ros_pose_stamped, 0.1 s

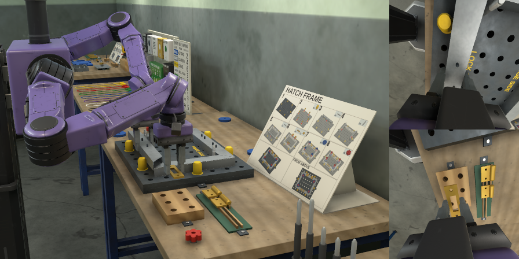R 360 -409 942, 0 0 -100, 100 3 0, 27. L 355 -44 893, 0 0 -100, 100 4 0, 40. Base. Camera 64 -1551 1384, 29 92 -27, 95 -30 -1
right_pose: {position: {x: 0.3598, y: -0.4092, z: 0.9417}, orientation: {x: 0.697, y: 0.717, z: -0.002, w: 0.002}}
right_gripper: {position: 0.0271}
left_pose: {position: {x: 0.3552, y: -0.0439, z: 0.8927}, orientation: {x: -0.694, y: -0.720, z: 0.000, w: 0.000}}
left_gripper: {position: 0.0399}
base: {forward: 0.0000, left: 0.0000, turn_left: 0.000}

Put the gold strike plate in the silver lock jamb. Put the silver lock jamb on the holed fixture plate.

right_pose: {position: {x: 0.3595, y: -0.4090, z: 0.9421}, orientation: {x: 0.697, y: 0.717, z: -0.002, w: 0.002}}
right_gripper: {position: 0.0179}
left_pose: {position: {x: 0.3548, y: -0.0432, z: 0.8865}, orientation: {x: -0.694, y: -0.720, z: 0.000, w: 0.000}}
left_gripper: {position: 0.0302}
base: {forward: 0.0002, left: 0.0000, turn_left: 0.000}
